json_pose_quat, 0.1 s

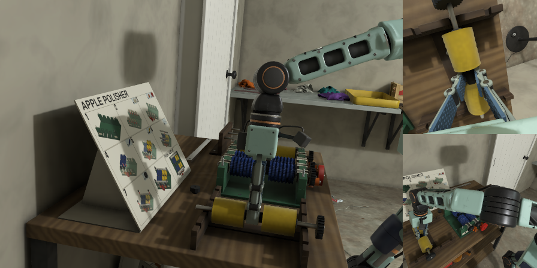R 548 422 57, 2 17 -98, 9 98 18, 21. Base. Camera 571 1194 400, 12 -96 -23, -99 -14 7
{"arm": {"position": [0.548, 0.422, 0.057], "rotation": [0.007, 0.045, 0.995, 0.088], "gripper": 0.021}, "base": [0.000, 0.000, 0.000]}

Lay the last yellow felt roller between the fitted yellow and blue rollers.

{"arm": {"position": [0.547, 0.416, 0.088], "gripper": 0.012}}
